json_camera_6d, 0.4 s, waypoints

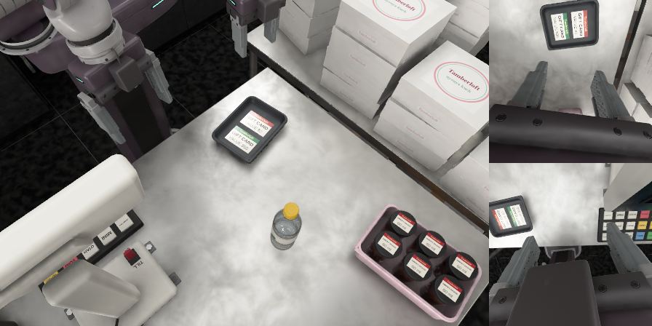R -170 -81 548, 16 58 80, -63 68 -37, 94. L 22 -241 663, 1 47 88, 83 -50 26, 60. Camera 811, -1 -47 -88
{"right": {"position": [-0.170, -0.081, 0.548], "rotation": [0.755, 0.445, -0.482, -0.635, 0.680, -0.366], "gripper": 0.094}, "left": {"position": [0.022, -0.241, 0.663], "rotation": [-0.564, -0.728, 0.391, 0.826, -0.502, 0.256], "gripper": 0.060}}

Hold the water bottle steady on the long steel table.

{"right": {"position": [-0.091, -0.012, 0.619], "rotation": [0.654, 0.130, -0.745, -0.580, 0.719, -0.384], "gripper": 0.094}, "left": {"position": [0.028, -0.176, 0.659], "rotation": [-0.168, -0.867, 0.469, 0.986, -0.153, 0.069], "gripper": 0.060}}
